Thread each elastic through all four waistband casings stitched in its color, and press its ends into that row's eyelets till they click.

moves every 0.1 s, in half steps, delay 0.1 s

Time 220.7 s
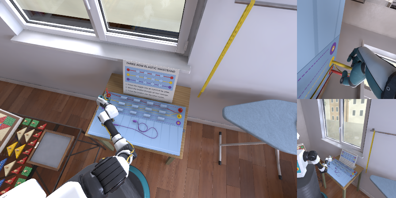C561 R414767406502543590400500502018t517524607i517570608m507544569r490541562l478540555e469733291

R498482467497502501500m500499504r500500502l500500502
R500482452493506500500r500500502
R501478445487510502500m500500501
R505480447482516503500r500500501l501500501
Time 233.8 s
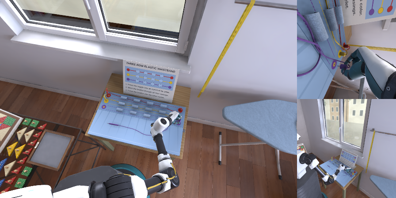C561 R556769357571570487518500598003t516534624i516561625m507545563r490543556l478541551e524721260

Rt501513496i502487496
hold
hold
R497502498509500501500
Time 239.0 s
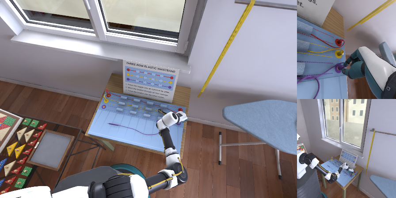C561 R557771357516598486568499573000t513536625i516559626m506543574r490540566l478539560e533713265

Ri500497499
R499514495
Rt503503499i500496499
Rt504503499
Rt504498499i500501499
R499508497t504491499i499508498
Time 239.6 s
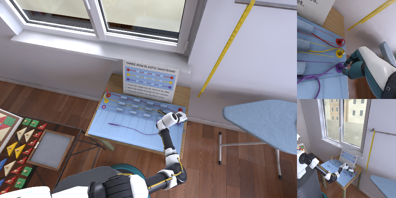C561 R557772357517598486568499573001t514535624i516559626m506544574r490540566l478539560e532713265

R498502499t504490499i499509498
R497496501t503491500i499508499
R497488501t499497501i499504501
R497488498t498500500i500501501
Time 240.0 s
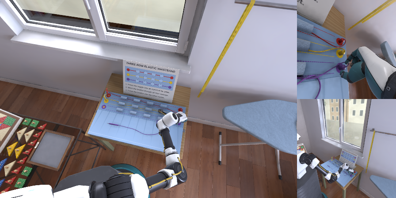C561 R557772357516598485568500573016t517525624i515568624m506544575r490540566l478539560e533713265

R497490498t498502500i500499501
R498486499
R497480501t499504500i500496500
R497480501i500495500
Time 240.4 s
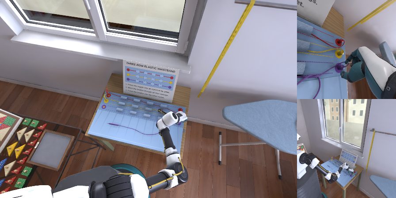C561 R557770357516598485568500573013t515527624i515567625m506543574r490540566l478539560e534712265

R498484499t499504500i500495500
R498492499t500503500i500495500
R498498499t500503500i500495500
R498502499t500503500i500495500
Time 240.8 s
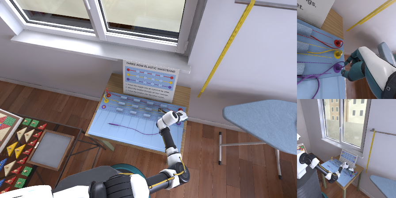C561 R557768357516598485568500573005t515532624i515560626m506543574r490540566l478539560e535711265

R498502499t500503500i501495500
R498504499t500504500
R498506499t500504500
R499510497t500501500i500497499
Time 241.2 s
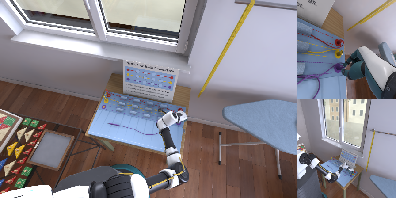C561 R557770357516598485568500573000t515536624i516556626m506543574r490540566l478539560e534712265

R500510496t501507498i501491497m500500498r500500499l501500499
R500510496t500502499i500497499m501500500r499500500l501500500
R499512495t500506498i501494498m500500498r500500498l500500499
R497516494m500500497r500500497l500500498
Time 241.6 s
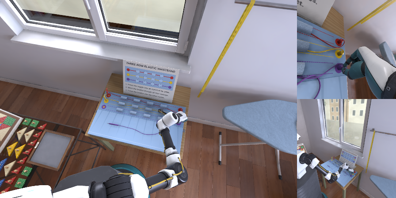C561 R558771357517598485568499573000t515538623i516554625m506543573r490540565l479539559e533713265

R497518494
R497518494t501505499m500500497r500501497l501501498
Rl500501498
hold
Rm500500499
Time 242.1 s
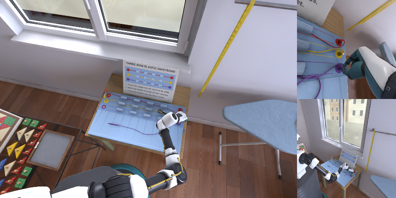C561 R558771357517598486568499573000t515538624i516554625m506544569r490541561l479540556e533713265

R499516495
R498508496t501500499i500500499m500500501r500500501l501500501
R498498499t500493501i499509501m500500502r500500502l500500502
R498490499t501487501i499514501m500501503
R498480499t501487501i499515501m500500502r500500502l500500502
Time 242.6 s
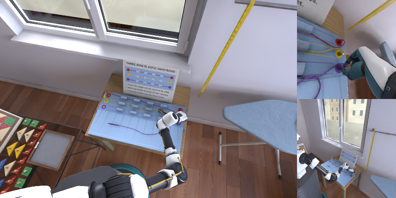C561 R558771357516598485568500573002t515534624i516558625m506544570r490541563l478540557e533713265

R496468500t500492500i499508500m500500502r500500502
R497460498m500500502r500500502
R497456498m500500502l500500501
R498460499r500499501
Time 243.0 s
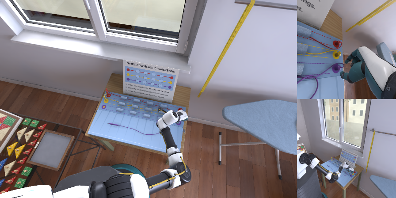C561 R557764357516598485568500573018t515524624i515569625m506544573r490541565l478540559e538707265

R498476499
R498490499l501499501
hold
hold
R484500504500496500500t500505500i500494500
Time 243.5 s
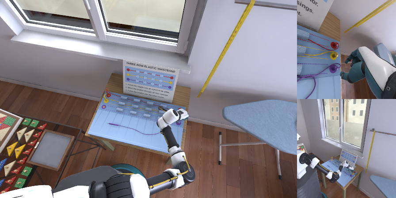C561 R557761357516598485568500573018t515524624i515570625m506544574r490540566l479539560e540705265

R468506512500490500500t500502500i500497500
R449514521500484500500t501510498i502490497m500500499r500500499l500500498
R434524527500482500500t500504500i500494500m500500501r500501500l500500499
R440538523501486498500i500497501m500500501r500500501
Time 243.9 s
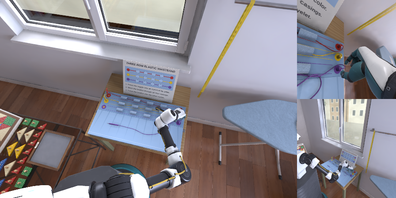C561 R549764360517598486562500579008t515530623i516562624m506544574r490540565l479539559e531714267

R454548515501492498500t499500501i499500501r500500501l500500501
R472542509500496500500t500502500i500498500
R484530504t500501500
R491522499t501510497i502488496m500500498r500500498l500500499
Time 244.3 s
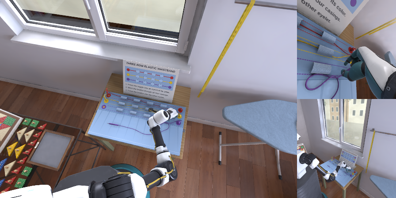C561 R541773364518597487557500582005t515532624i516560625m506544575r490540566l479539560e520722269

R494516494t500502500i500499500m500500499r500500499l501500500
R493506480t500506498i501495498m500500499l500500499
R489500463t501511496i502490496m500500497r500500497l500500498
R485498450t500499500i500501500m500500501r500500501l500500501
